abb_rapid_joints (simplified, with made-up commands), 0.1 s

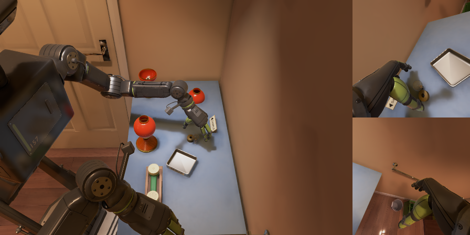R joints 77 41 -58 115 -125 99 -120, 498 -155 388, 0 0 -100, 100 0 0, 96, tips 15 -12 123, 21 106 124, 4 106 125, -13 107 122, -28 104 102. L joints 8 33 5 89 46 -66 -24, 481 387 85, -1 0 -100, -96 29 1, 96, tips 15 12 123, 23 -106 124, 6 -106 125, -10 -40 66, -22 -39 60. Torso joints 437. Base. Camera 609 -373 1054, -18 63 -75, 96 29 1
T_ROB_R: MoveAbsJ [77.0,41.1,-58.3,114.7,-124.7,99.1,-119.8], v10, fine, tool0;
T_ROB_R: g_MoveTo 96.0;
T_ROB_R: Set_thumb [15.0,-12.0,123.1];
T_ROB_R: Set_index [21.1,105.6,124.2];
T_ROB_R: Set_middle [4.0,106.3,125.3];
T_ROB_R: Set_ring [-12.5,106.7,121.6];
T_ROB_R: Set_little [-28.1,104.4,102.2];
T_ROB_L: MoveAbsJ [8.0,33.1,5.3,89.1,46.3,-66.2,-23.8], v10, fine, tool0;
T_ROB_L: g_MoveTo 96.0;
T_ROB_L: Set_thumb [15.0,12.2,122.9];
T_ROB_L: Set_index [23.4,-105.8,124.3];
T_ROB_L: Set_middle [6.3,-106.3,125.0];
T_ROB_L: Set_ring [-10.0,-39.9,66.1];
T_ROB_L: Set_little [-21.6,-39.5,59.5];
Set_torso [436.6];
Set_base [0.0,0.0,0.0];

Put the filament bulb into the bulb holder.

T_ROB_L: MoveAbsJ [7.9,33.0,5.2,88.6,46.3,-65.7,-24.1], v20, fine, tool0;
T_ROB_L: g_MoveTo 90.9;
T_ROB_L: Set_thumb [15.0,-0.8,123.9];
T_ROB_L: Set_index [23.4,-94.8,125.3];
T_ROB_L: Set_middle [6.3,-97.3,125.0];
T_ROB_L: Set_ring [-10.0,-40.0,65.9];
T_ROB_L: Set_little [-21.4,-39.5,59.5];
